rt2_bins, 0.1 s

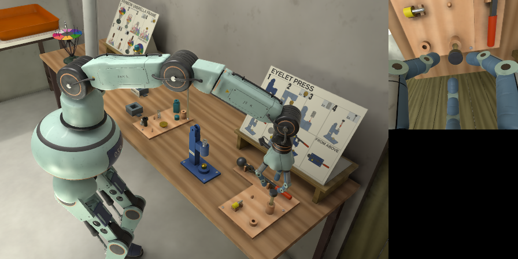R 665 -115 872, -1 0 -100, 99 17 -1, 44, tips 0 -30 147, 26 15 147, -26 15 147. Camera 536 -975 1689, -13 80 -59, 98 17 1

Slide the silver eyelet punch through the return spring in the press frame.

0 128 128 125 129 129 129 176 128 128 128 128 128 128 128 128 128
